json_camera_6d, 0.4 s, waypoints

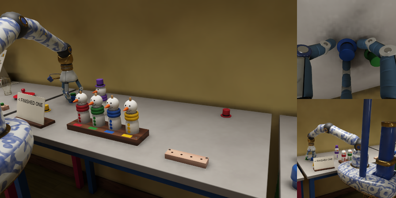R -411 -8 1244, 5 95 31, 0 -31 95, 45, tips 0 -31 147, 26 15 147, -27 15 147. Base. Camera 392, -4 -95 -31
{"arm": {"position": [-0.411, -0.008, 1.244], "rotation": [-0.999, 0.045, 0.018, 0.003, -0.311, 0.950], "gripper": 0.045, "thumb": [0.000, -0.031, 0.147], "index": [0.026, 0.015, 0.147], "middle": [-0.027, 0.015, 0.147]}, "base": [0.000, 0.000, 0.000]}

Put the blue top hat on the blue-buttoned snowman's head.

{"arm": {"position": [-0.409, -0.009, 1.246], "rotation": [-0.999, 0.045, 0.018, 0.003, -0.314, 0.950], "gripper": 0.039, "thumb": [0.000, -0.027, 0.147], "index": [0.023, 0.014, 0.147], "middle": [-0.023, 0.013, 0.147]}, "base": [0.000, 0.000, -0.001]}
